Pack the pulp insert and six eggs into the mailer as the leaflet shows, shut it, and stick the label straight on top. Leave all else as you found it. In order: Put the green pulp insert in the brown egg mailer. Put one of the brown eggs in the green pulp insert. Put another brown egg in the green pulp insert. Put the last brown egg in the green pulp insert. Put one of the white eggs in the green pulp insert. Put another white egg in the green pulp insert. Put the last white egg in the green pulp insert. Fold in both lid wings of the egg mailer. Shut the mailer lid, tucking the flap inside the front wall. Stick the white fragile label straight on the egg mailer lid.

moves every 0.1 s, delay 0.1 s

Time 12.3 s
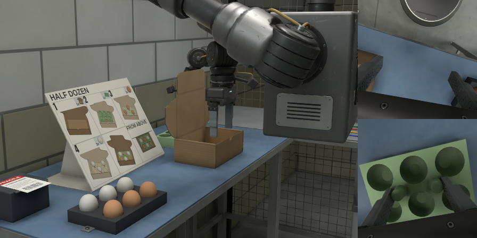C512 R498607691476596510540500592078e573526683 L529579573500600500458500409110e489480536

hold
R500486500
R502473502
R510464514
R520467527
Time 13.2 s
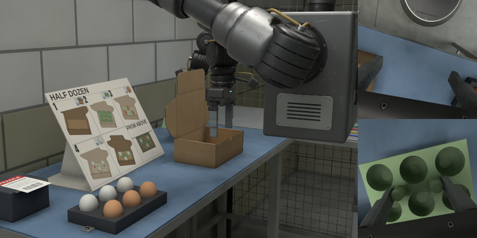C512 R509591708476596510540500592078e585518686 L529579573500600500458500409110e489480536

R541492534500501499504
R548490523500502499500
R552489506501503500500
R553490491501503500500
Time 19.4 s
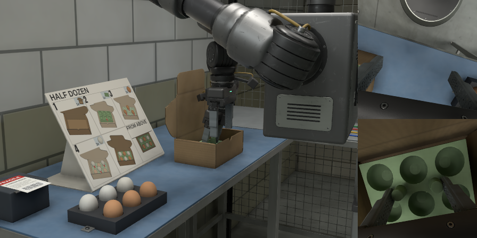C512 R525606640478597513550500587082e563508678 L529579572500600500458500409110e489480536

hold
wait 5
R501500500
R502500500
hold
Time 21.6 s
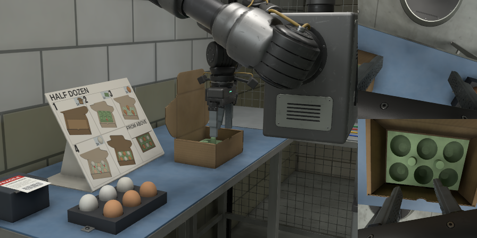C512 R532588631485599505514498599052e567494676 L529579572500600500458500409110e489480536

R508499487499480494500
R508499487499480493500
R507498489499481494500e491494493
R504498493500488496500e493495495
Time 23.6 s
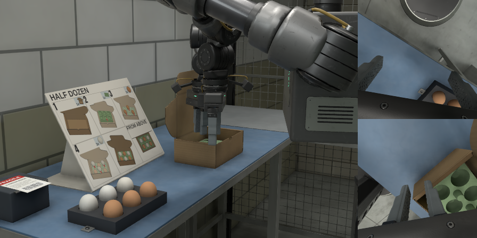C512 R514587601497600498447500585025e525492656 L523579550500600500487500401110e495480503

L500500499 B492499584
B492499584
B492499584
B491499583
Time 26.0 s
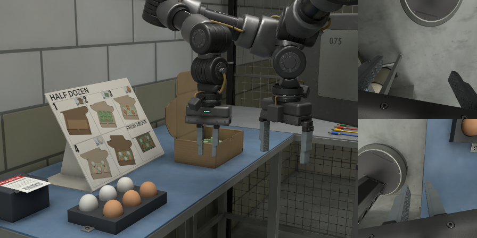C512 R520587542498600496403499524025e489492589 L562579511500600500560500420110e574480458

B463500501
B477500500
B492500498
B500500494
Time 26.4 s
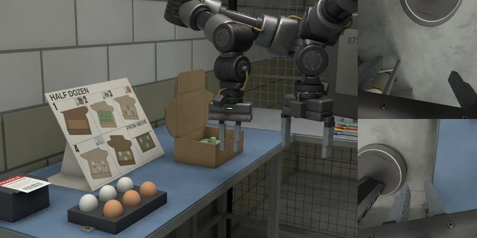C512 R534587552498600496403499524025e502492598 L576579521500600500560500420110e587480468

B501500487
B500500477
R502498503500501500500 B500500468
B500500461
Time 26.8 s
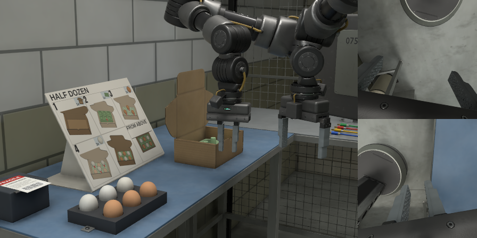C512 R532588555499600497404500528025e504492604 L573579522500600501557500418110e584480470

R500500501 L500500501 B500500453
R499501500 B500500446
B500500439
B500500435
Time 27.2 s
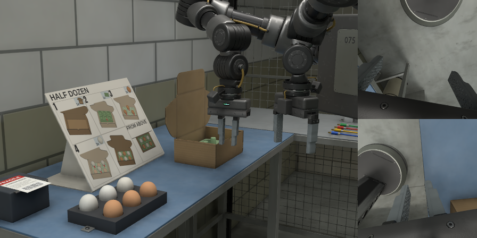C512 R533587571498600497409500541025e511492622 L570579533500600500545500411110e573480479

B500500429
B500500424
R500500500 L500500500 B500500421
L500500500 B500500417
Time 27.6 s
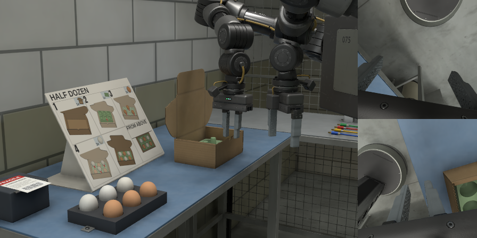C512 R539587593498600497419500559025e528492648 L567579549500600500526500404110e559480495

B500500415
B500500414
B500500415
B500500415
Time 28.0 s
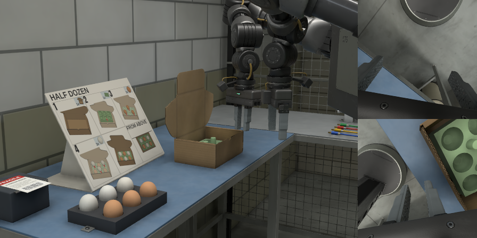C512 R551587618497600498436500577025e554492674 L568579569500600500502500400110e547480518

B500500417
B500500418
B500500422
B500500426
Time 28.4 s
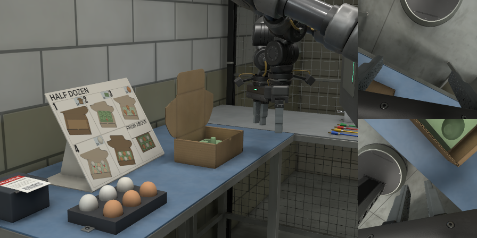C512 R572587642497600499459500591025e593492696 L574579589500600500475500403110e540480550

B500500431
B500500436
B500500442
B500500449
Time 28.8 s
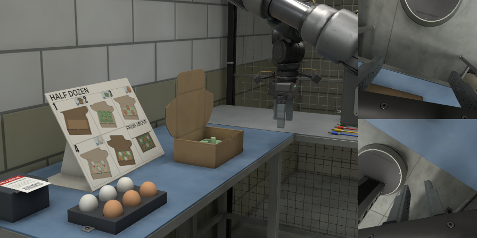C512 R590587655496600500478500598025e621492704 L582579603500600500456500410110e541480570

B500500456
R499500499 B500500464
L499500499 B500500473
B500500480
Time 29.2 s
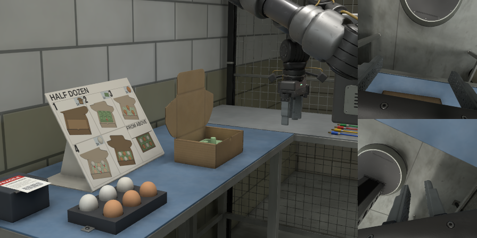C512 R602587660496600500489500599025e635492705 L588579610500600500446500416110e543480579

B500500489
R499500499
hold
hold
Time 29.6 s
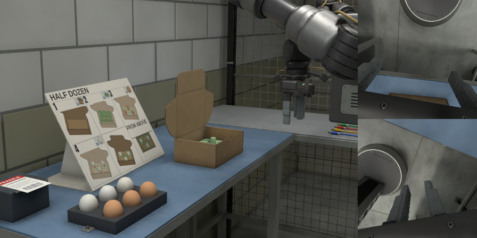C512 R605587662496600500493500600025e640492706 L590579612500600500443500418110e544480583

hold
hold
hold
L498500500500499500500
L493499501501495501500
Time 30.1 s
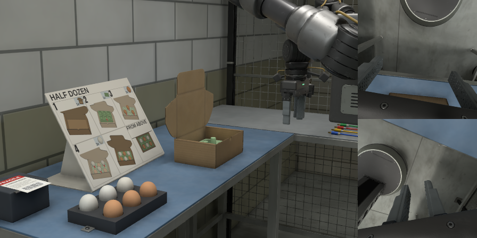C512 R605587662496600500493500600025e640492706 L590579612500600500443500418110e543480583

L486498502502490501500
L478498502503484502500
L470497503503478502500
L462496502504472502500
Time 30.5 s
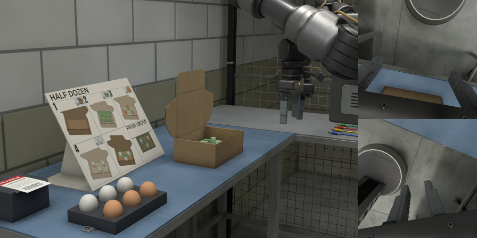C512 R605587662496600500493500600025e640492706 L585579612499600502454501411110e541480581

L454495501506467503500e478494477
L447495498507463503500e476493472
L441494495508458503500e474494468
L436494491509454503500e472498465
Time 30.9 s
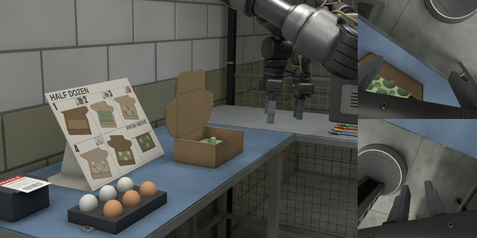C512 R605587662496600500493500600025e640492706 L564577612492599508503509400110e529478568

L432494485510450503500e471498460
L430495479511447502500e471499456
L429496472512445502500e473500453
L429497466513444502500e475502451
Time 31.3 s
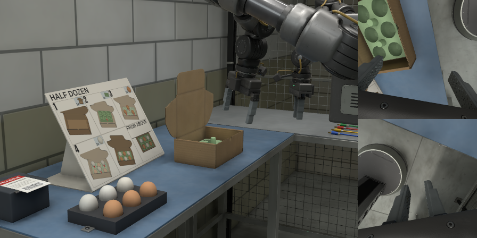C512 R605587662496600500493500600025e640492706 L540575607483598512560520422110e520477556

L431498459514443502500e476504447
L434499453515443502500e479506446
L438501448515443502500e482507445
L445503445515445501500e486509446
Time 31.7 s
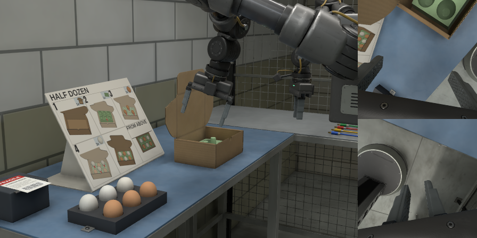C512 R605587662496600500493500600025e640492706 L513574591471595512595530492110e511479535

L451505443515447501500e489510446
L457507441515449502500e492512448
L464508441514451502500e495513451
L471509443513455502500e498513455
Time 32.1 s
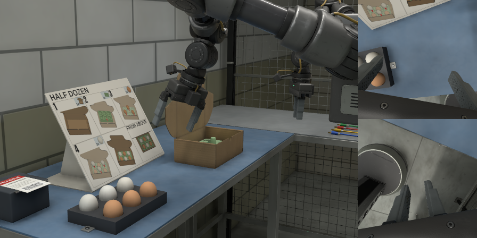C512 R605587661496600500493500600025e640492706 L490577565461592505566524571110e506485507

L477510447512459503500e500512459
L482510450511462503500e501513463
L486510456510467502500e502513467
L490509462508472502500e503510472
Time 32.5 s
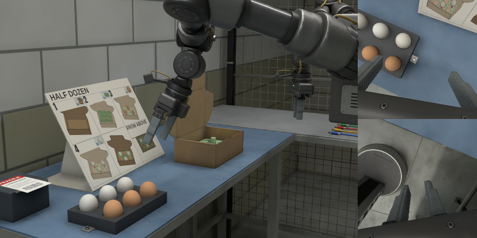C512 R605587661496600500493500600025e640492706 L482581544458591498517510598110e506490491

L493508468507477502500e504508478
L496506475505482502500
L498504482503487501500
L499503490502493501500
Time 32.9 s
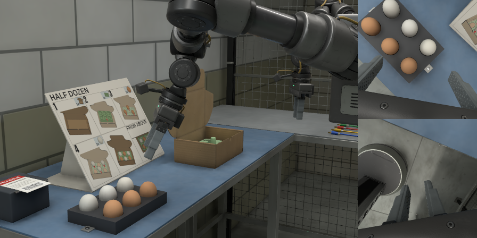C512 R605587661497600500493500600025e640492706 L479584532457590493486501599110e508493484

L500501496501497500500
hold
hold
hold
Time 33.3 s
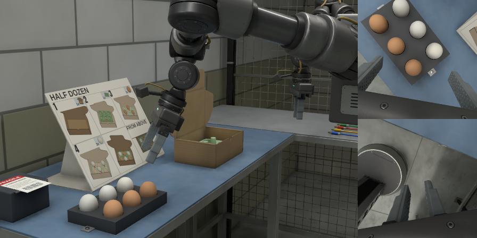C512 R605587662497600500493500600025e640492706 L479584530457590492482500598110e508493483

hold
L499507500500500501460
L499514500500500501460
L499519500500500500460
L499519500500500500460
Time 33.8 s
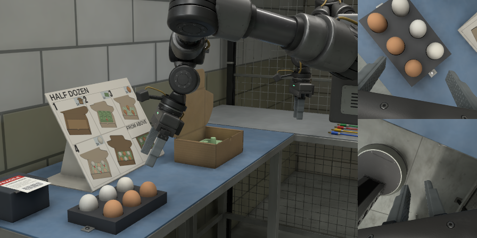C512 R605587661496600500493500600025e640492706 L479589530457590492482500598086e507496484

L499518500500500500467
L500518499
L500518500
L500519500e496519501
